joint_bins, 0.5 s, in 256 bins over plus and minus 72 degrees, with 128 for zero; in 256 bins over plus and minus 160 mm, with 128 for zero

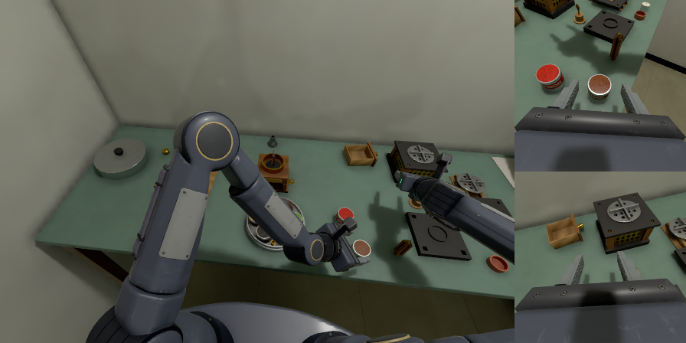R joints 72 53 68 107 46 -37 75, 587 -412 129, 81 -15 -57, -18 -98 0, 57. L joints -25 63 25 116 13 -34 127, 355 -230 82, 35 -74 -57, -90 -43 0, 72. Torso joints 508. Base. Head 7 49. Camera 49 8 719, 65 8 -76, 12 -99 0

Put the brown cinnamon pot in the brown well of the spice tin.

128 128 128 128 128 128 128 132 126 140 126 116 124 128 128 167 129 128 128 128 128 128
